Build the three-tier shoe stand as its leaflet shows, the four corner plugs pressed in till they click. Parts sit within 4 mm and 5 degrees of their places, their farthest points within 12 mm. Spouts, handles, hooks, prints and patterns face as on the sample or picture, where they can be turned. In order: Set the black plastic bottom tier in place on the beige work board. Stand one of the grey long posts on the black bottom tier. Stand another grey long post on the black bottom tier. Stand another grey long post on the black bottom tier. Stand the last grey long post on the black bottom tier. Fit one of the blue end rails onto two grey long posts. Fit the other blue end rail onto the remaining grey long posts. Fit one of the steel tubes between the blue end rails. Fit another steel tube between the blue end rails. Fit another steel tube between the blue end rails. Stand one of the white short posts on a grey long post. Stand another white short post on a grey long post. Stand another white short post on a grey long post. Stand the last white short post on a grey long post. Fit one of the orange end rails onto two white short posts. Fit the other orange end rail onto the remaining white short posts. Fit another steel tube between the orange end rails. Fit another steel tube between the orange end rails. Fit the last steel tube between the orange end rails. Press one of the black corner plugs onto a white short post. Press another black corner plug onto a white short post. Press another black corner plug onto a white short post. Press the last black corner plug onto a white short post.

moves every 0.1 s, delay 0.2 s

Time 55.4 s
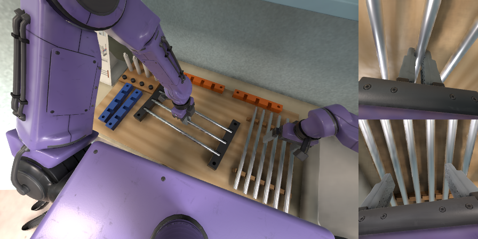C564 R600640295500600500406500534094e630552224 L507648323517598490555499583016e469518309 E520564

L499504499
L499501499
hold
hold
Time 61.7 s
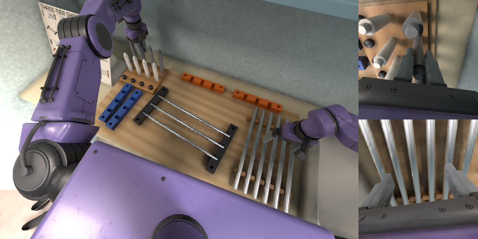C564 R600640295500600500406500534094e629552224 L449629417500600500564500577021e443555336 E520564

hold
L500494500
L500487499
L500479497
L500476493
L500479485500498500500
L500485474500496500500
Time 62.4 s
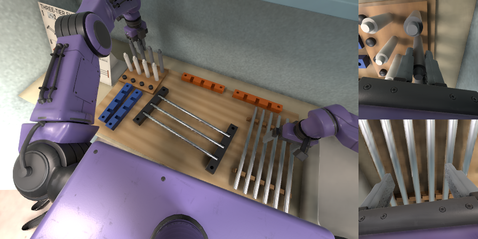C564 R600640295500600500406500534094e629552224 L450626417500600500564500577021e443553335 E520564

L498492458500491500500e495443476
L497496444500488500500
L496495435499485500500
L498491432499485500500
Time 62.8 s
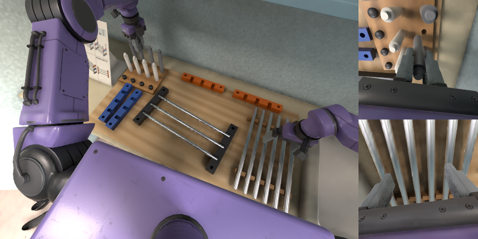C564 R600640295500600500406500534094e630552224 L450620408500600501559499580021e441533327 E520564

L505484437
L514479445
L528479455499502500500
L540482464499507500500
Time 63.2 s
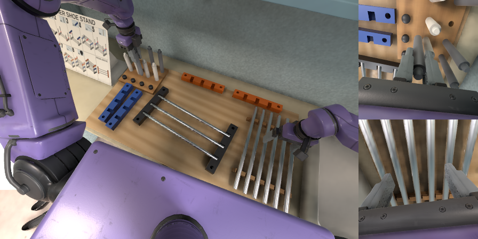C564 R600640295500600500406500534094e630552224 L450617387500600501547499588021e441516314 E520564

L552493472499512500500
L559503478499515500500e525496493
L556515483499514499500e527503502
L548522486499511499500e525507506
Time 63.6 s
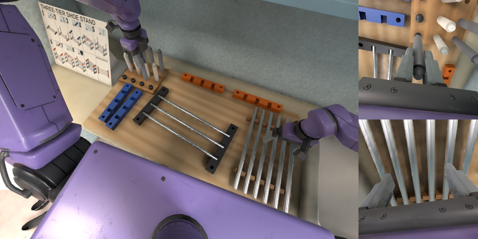C564 R600640295500600500406500534094e629552224 L463612375500600501554499584021e446510307 E520564

L532523491499507499500
L519520495
L508512498
hold
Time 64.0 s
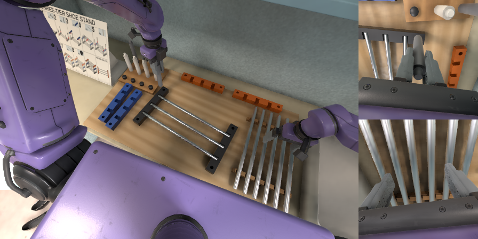C564 R599640295500600500406500534094e629552224 L477617370500600499563500577021e452512308 E520564

hold
hold
hold
L499502499501500500500
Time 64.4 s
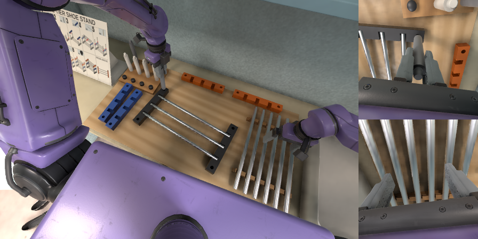C564 R599640295500600500406500534094e629552224 L479621370501600499564500577021e454513310 E520564

L499503499
L499505499
L499505499
L499506499
L499506500
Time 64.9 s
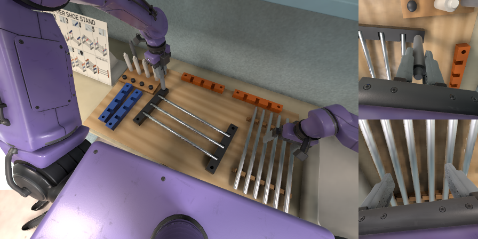C564 R600640295500600500406500534094e629552224 L479621370501600500564499577021e454513309 E520564

L500507500
L500508500
L500509500499500500500
L499510500
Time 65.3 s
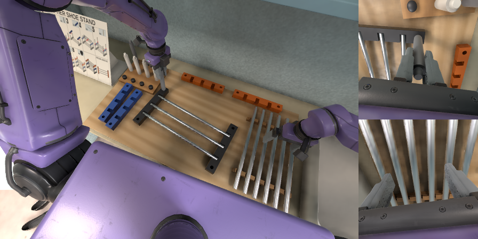C564 R599640295500600500406500534094e629552224 L479623370501600501564499577021e454514310 E520564

L499511500
L499512500
L499514500
L499514500
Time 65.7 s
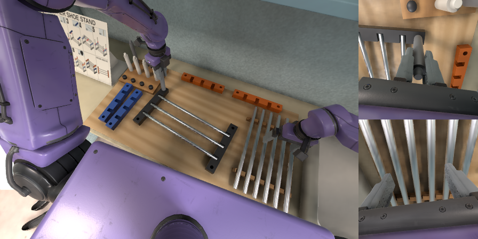C564 R599640296500600500406500534094e629552225 L479624370501600500564499577021e454515312 E520564

L499515500
L499514500
L499513500
L499510500
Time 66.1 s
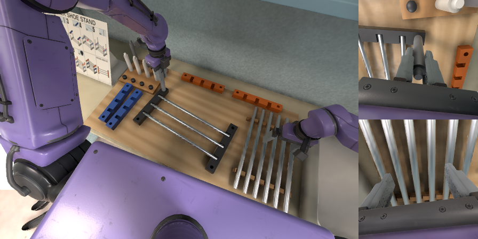C564 R599640296500600500406500534094e629552225 L479625371501600500564499577021e454515312 E520564

L499508500
L500506500
L500503500
L500501500500500500500
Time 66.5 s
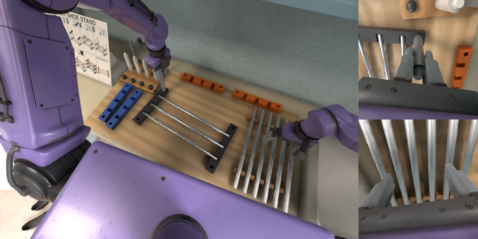C564 R599640296500600500406500534094e629552225 L479625370501600500564499577021e454515312 E520564

hold
hold
hold
L500501500500500500517
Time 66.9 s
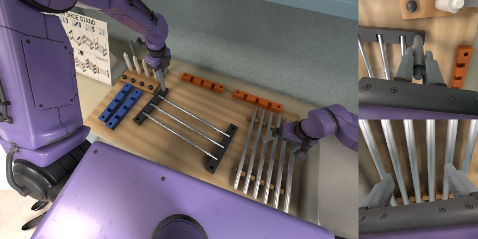C564 R599640295500600500406500534094e629552224 L479625370501600500564499577021e454515311 E520564

hold
hold
hold
hold
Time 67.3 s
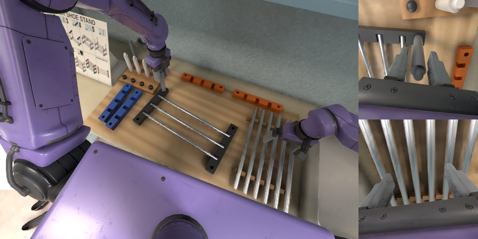C564 R599640295500600500406500534094e629552224 L479625370501600500564500577038e454515311 E520564

hold
L500492500
L500483500
L500470500
L499463499
L499467500
